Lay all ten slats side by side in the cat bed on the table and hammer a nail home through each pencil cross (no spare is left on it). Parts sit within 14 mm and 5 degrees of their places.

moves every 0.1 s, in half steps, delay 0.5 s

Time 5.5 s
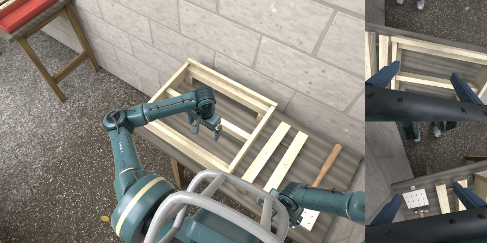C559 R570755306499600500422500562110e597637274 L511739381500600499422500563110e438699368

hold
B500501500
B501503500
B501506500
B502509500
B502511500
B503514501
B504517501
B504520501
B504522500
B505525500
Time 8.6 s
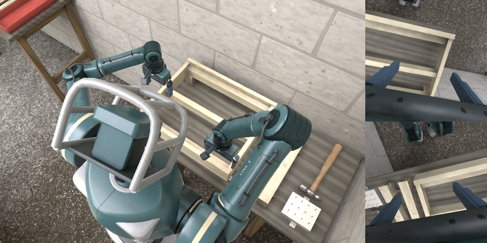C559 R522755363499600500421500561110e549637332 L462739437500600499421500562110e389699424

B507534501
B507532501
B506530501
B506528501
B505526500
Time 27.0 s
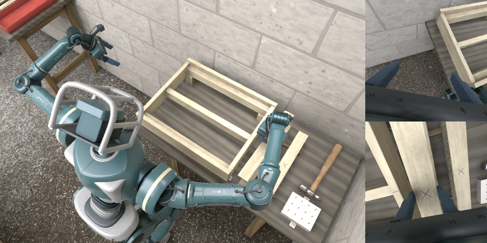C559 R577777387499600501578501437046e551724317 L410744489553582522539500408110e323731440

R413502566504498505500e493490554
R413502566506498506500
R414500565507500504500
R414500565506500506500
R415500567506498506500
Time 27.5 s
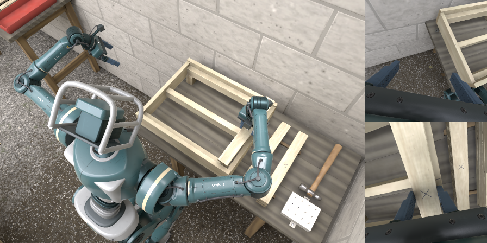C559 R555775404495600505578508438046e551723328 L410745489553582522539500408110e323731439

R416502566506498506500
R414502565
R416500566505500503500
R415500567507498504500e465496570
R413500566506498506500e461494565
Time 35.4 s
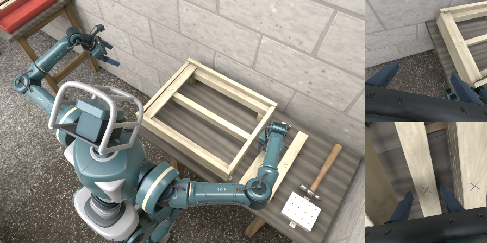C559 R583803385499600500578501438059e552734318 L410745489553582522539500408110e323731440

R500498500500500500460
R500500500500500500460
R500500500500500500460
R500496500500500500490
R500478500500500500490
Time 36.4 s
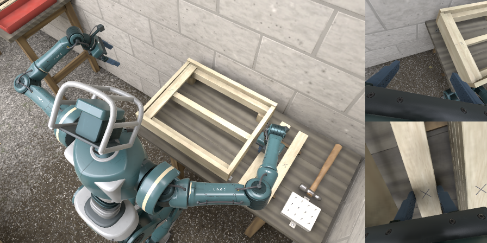C559 R583805385500600500578501438046e552734318 L410745489553582522539500408110e323731440

R452428536
R430460553503500502500
R415484563
R414498565502498504500
R410504567502498504500
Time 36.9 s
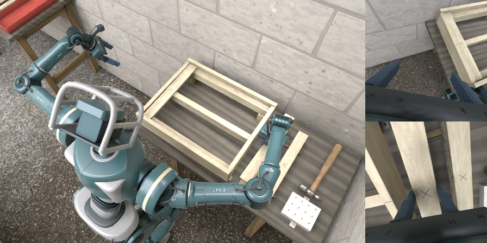C559 R581782386500600501578501438046e552725317 L410745489553582522539500408110e323732440

R413504566505500503500
R413502566505500503500e493490554
R410502567
R410502567503498502500
R411502565505498503500
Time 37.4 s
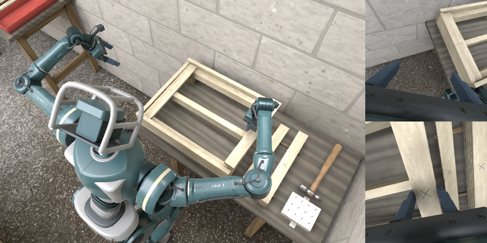C559 R562775401498600502579503438046e551723327 L410745489553582522539500408110e323732440

R414500565
R413500566503498502500
R412502568503498502500
R413502566505500503500e465494570
R414502565505500503500
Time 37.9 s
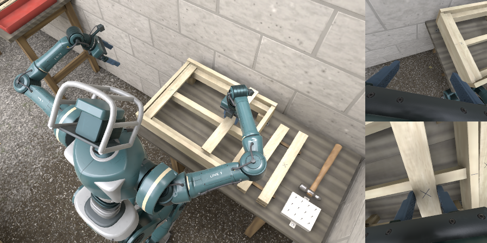C559 R539776419496600506579506439046e548721343 L410745489553582522539500408110e323731439

R414502565505498503500
R413502566
R413502566503498502500
R417500564503500502500
R427500554503500502500
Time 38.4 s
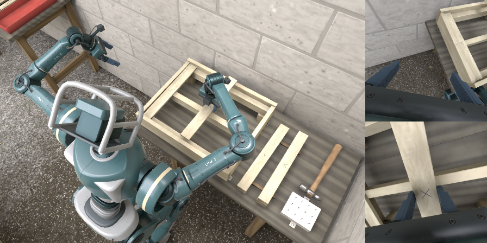C559 R515776437494599509579510440046e540720362 L410745489553582522539500408110e323731439

R454500533503500502500
hold
R500500500
hold
hold
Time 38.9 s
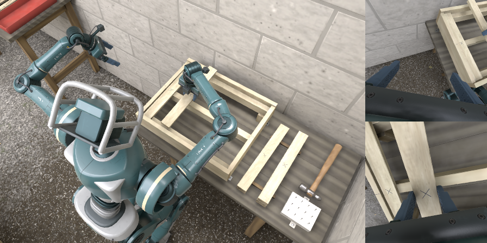C559 R493777454492599511579513441046e525721379 L410745489553582522539500408110e323731439

hold
R490508508
R479516515500498500500
R475522518
R482522515
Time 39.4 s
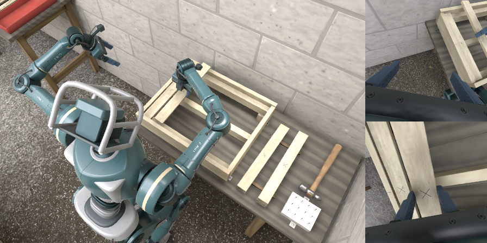C559 R489777457491599513579515441046e523722381 L410745489553582522539500408110e323731439

R484518507502500501500
R485514502
R488516500499500502500
R495520501496500502500
R498522503495500504500
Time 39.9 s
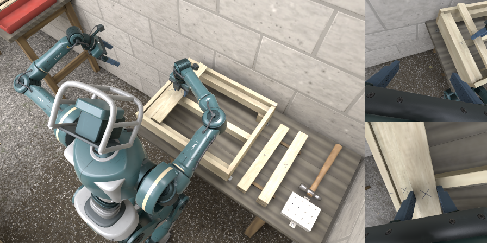C559 R485781460491599512580515442046e520724384 L410745489553582522539500408110e323731439

R498522503495500504500
R495518504
R495510504500500500510
R496506502500500500508
hold
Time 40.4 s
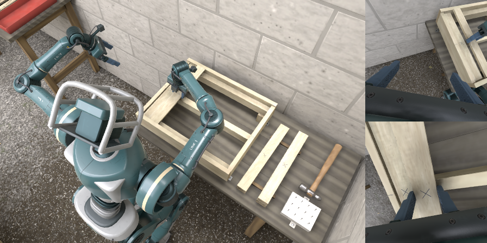C559 R482786460489599511580515441046e518727385 L410745489553582522539500408110e323731439

hold
R500500500498500499506
R501478498
R508452495499500497508
R533448476
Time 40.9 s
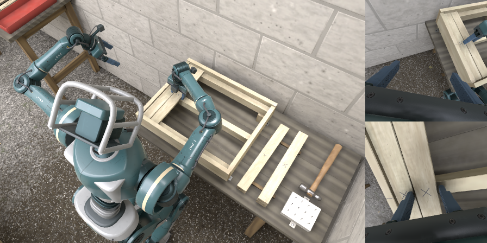C559 R482788461487599509579516441054e517729386 L410745489553582522539500408110e323731439

R563466454498502496500
R580486441
R584496439497500498500
R585500437497500498500
R585500437498500496500
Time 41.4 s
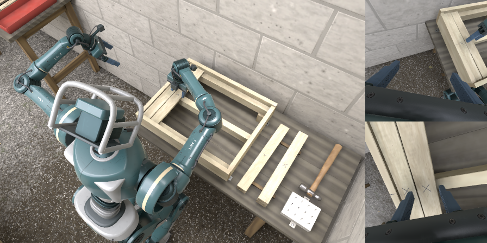C559 R484781459489599509580514441059e519724385 L409745489553582522539500408110e323731439

R585500437498502496500e549492434
R585500437e545490429
R585500437497500498500e540496431
R586500435497500498500
R585500437498500496500
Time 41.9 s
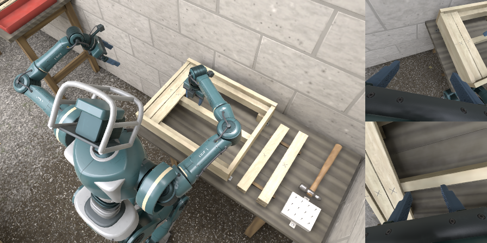C559 R506779443491599507579511440062e536723368 L410745489553582522539500408110e323731439

R585500437498502496500
R585500437
R585500437497500498500
R584500439497500498500
R585500437498502496500
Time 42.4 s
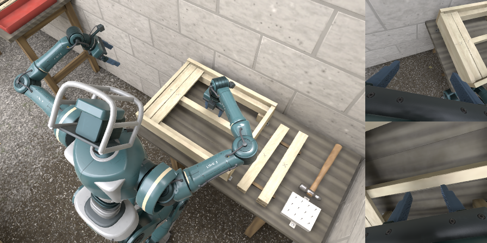C559 R529779426494600506579508439062e546722349 L410745489553582522539500408110e323731440

R586500435498502496500
R586500435498500496500
R584500439498500496500e504500455
R584502439498500496500e502500459
R584504439498502496500e500500465
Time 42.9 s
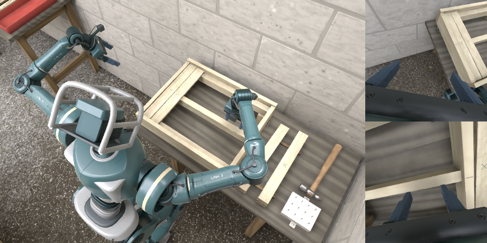C559 R551779409496600504579505438062e551724332 L410745489553582522539500408110e323731440

R580514441497502498500
R562542456
R539574470498500499500
R517584487
R507572497
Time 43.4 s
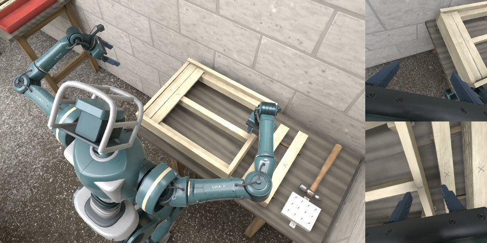C559 R574780392499600502578502438062e552725319 L410745489553582522539500408110e323731439

R500542500
R499514502
hold
hold
R494518494500500500497
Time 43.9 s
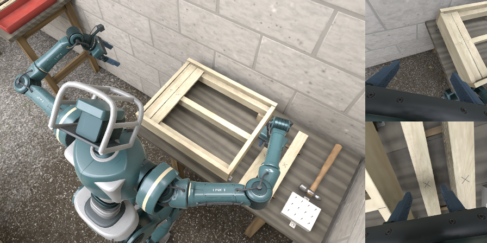C559 R583796385499600500578501438062e552731317 L410745489553582522539500408110e323731440

R490534489
R492542490
R498538496
R500532500
R500524500
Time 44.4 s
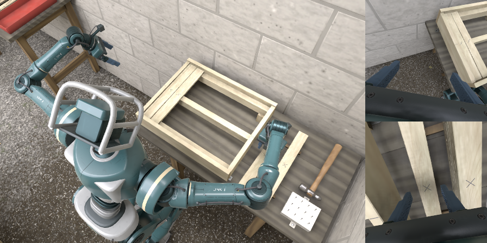C559 R583799385499600500578501438059e552732317 L410745489553582522539500408110e323731440

R500512500
hold
hold
R500500500500500500460
R500500500500500500460
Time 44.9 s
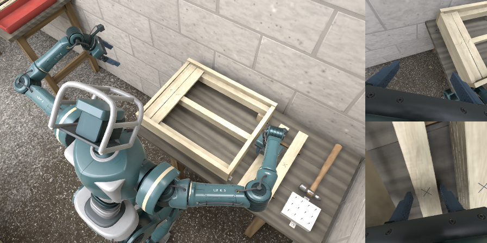C559 R582808383499600500578501438059e552735317 L410745489553582522539500408110e323731440

R500500500500500500460
R500500500500500500490
R500496500500500500490
R500476500500500500490
R500450500
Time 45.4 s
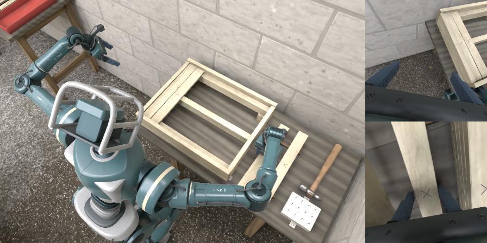C559 R582809383499600500578501438047e552735317 L410745489553582522539500408110e323731440

R499420502
R497400501e497462489
R493390503
R485394510
R461418533502500501500
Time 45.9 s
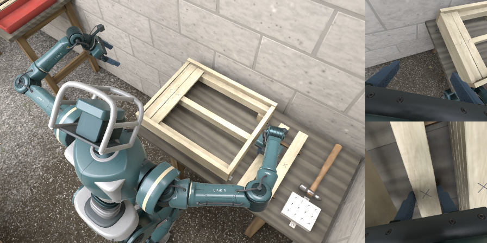C559 R582804383500600500578501438046e552733316 L410745489553582522539500408110e323731440

R437446550
R420474562503498502500
R414492569505498503500
R411502570504498505500e498488550
R411504570
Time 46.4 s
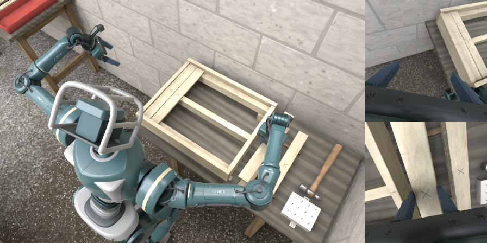C559 R578778386499600501578501438046e551725316 L410745489553582522539500408110e323731440

R411502570503500502500
R411504570505498503500
R414502569505498503500
R411502570505498503500
R411502570505500503500
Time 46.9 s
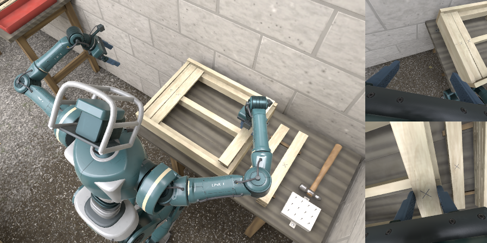C559 R556775404497600504579504438046e551722327 L410745489553582522539500408110e323731440

R412502568504500505500
R414502569504498505500
R414502569503498502500e464494574
R412502568503498502500e459490571
R412500568505498503500
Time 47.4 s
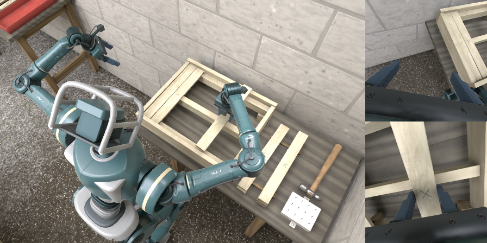C559 R532776423495600507579509439046e548721345 L410745489553582522539500408110e323731440

R418502565
R427502559503500502500
R455500536
hold
hold
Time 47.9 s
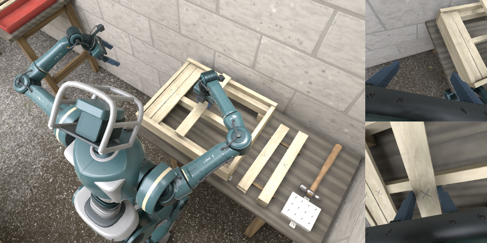C559 R509777441492599510580513441046e538720365 L410745489553582522539500408110e323731440

hold
R500500500
hold
hold
hold
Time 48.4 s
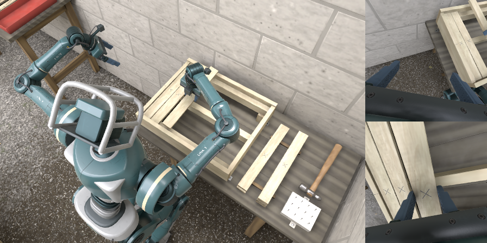C559 R499777449491599512579514441046e531721373 L410745489553582522539500408110e323731440

hold
R489510507502500501500
R477518514
R476524516502498501500
R482522515
R483518508
R482514503
R488516500499500502500
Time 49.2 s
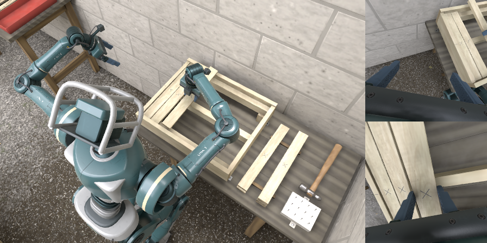C559 R497779451491599513579515441046e530722374 L410745489553582522539500408110e323731440

R496520500496500502500
R497524501495500504500
R498522503496500502500
R497516505497500501500
R497510505497500501510
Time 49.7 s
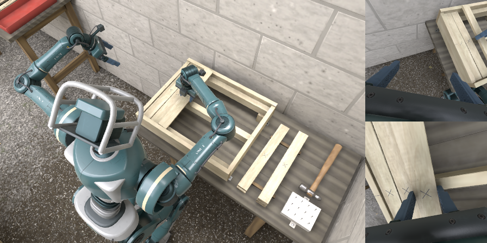C559 R492784453490599513580516442046e528725377 L410745489553582522539500408110e323731440

R496506502500500500508
hold
hold
R500502500498500499506
R501478498
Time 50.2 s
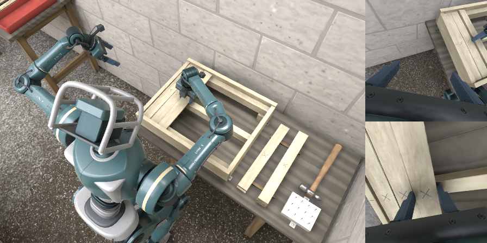C559 R492788454488599509579516441048e526728379 L410745489553582522539500408110e323731440

R509452494498500499503
R534448474498502496500
R562466451
R580486438498502496500
R583496436498500496500
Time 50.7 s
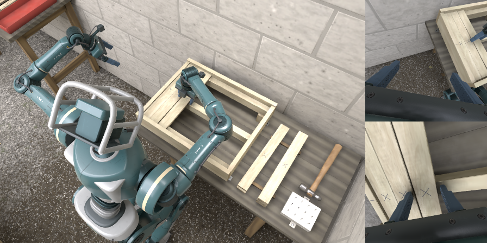C559 R491787454488599509579515441060e526727379 L410745489553582522539500408110e323731439

R586500435497500498500
R586500435497500498500
R585500433498502496500
R585500433498502496500
R584500434497500498500
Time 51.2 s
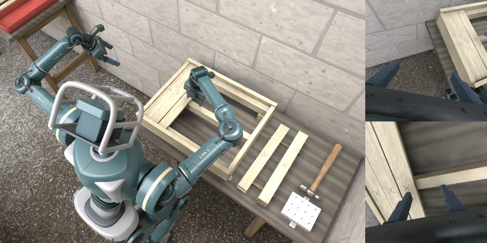C559 R507779442491599508579512440062e537722366 L410745489553582522539500408110e323731440

R586500435497500498500e524494430
R586500435496500495500e519496434
R584500434e516502435
R583502436497502498500
R586500435498502496500
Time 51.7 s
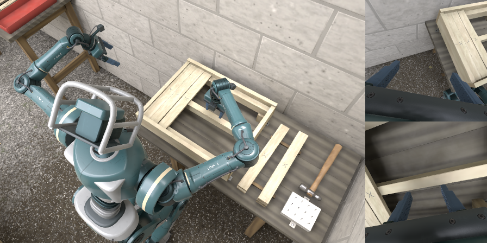C559 R530779424493600506579509439062e547723347 L410745489553582522539500408110e323731439

R586500435498502496500
R586500435498502496500
R584500434498500496500
R584502434498500496500
R583510436498502496500
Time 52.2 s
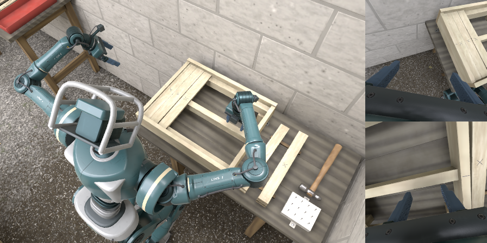C559 R552779406496600503579505438062e551724329 L410745489553582522539500408110e323731440

R576526441495502497500
R553558459e499512483
R528586482
R510588495
R503576499
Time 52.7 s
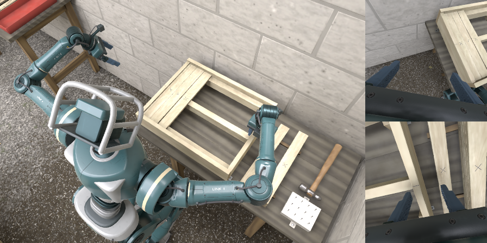C559 R574780389499600502578502438062e552726317 L410745489553582522539500408110e323731440

R500544500
hold
R499500502
hold
R500500500
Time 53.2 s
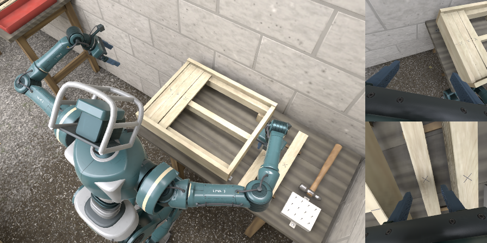C559 R582799383499600500578500437062e552731316 L410745489553582522539500408110e323732440

hold
R503510502500500500497
R506526509
R508538510
R505540508
R501534503
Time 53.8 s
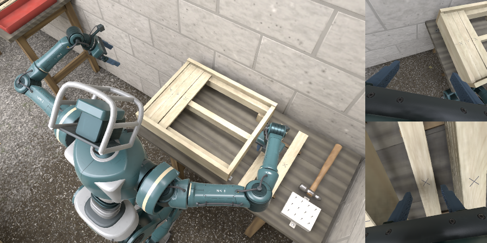C559 R582801383500600500578500437062e552732316 L410745489553582522539500408110e323732440

R500528500
R500518500
R500508500
hold
R500500500501500498460
